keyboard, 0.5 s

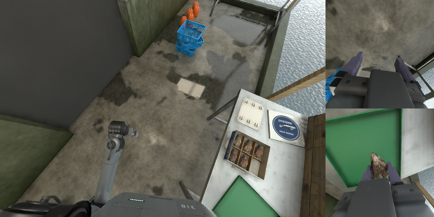R 545 765 -396, 4 100 -3, 68 -4 -73, 43. L -230 760 112, 0 100 0, 100 0 -10, 94. Base. Camera 869, 0 93 37, 100 0 0

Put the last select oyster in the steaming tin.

R> d35 w108 k2 q6 l2 x8
